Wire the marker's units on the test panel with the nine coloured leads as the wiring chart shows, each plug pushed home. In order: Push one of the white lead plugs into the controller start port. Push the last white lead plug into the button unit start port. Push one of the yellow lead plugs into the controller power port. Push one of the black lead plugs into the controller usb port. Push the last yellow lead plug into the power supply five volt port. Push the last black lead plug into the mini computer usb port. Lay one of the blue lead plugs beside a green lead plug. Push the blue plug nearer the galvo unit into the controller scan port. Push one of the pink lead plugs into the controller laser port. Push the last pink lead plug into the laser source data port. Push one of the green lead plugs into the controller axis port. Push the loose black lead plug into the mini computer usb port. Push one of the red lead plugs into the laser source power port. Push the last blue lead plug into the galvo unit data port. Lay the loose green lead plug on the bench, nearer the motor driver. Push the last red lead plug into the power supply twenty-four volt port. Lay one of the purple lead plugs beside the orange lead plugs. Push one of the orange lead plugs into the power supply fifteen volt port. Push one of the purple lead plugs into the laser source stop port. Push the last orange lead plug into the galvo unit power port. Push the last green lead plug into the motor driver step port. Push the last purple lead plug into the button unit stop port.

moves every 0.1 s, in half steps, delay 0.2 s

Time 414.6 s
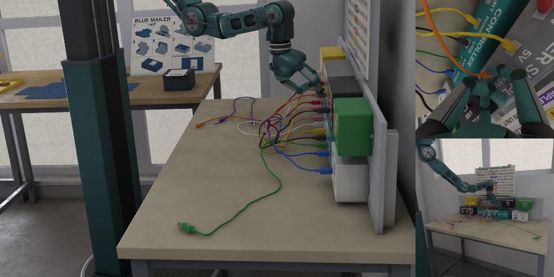C519 R567600603565576494576435492021t500529605i513507649m489506649e492549647

hold
hold
R505498502499498498500
R503498501
hold
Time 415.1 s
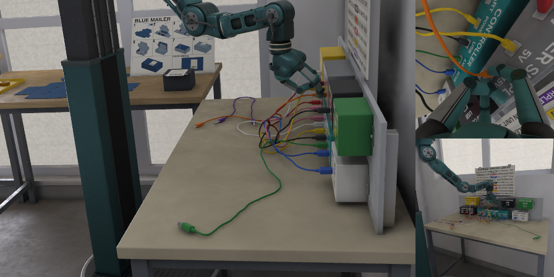C519 R567600603565576494576435492021t500529607i513507649m489506649e492549647

hold
Ri509505498m491505498
hold
Ri509505498m491505498
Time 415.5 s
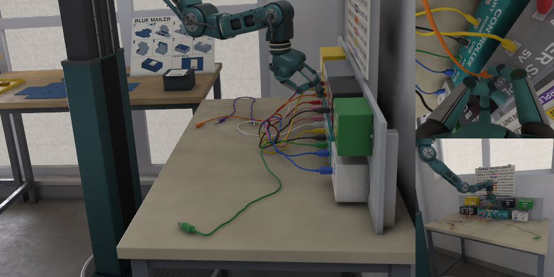C519 R567600603565576494575435493022t500530607i514508649m488507648e492549647

Ri511506501m488507501
Ri504502504m494504504
Rt500500498i500500504m498501504
Ri497498504m502499504
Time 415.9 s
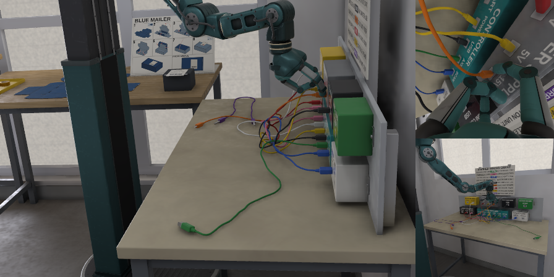C519 R568599604565575494575434493039t500529607i524514648m477513647e492549647

hold
hold
Rt500500501
hold
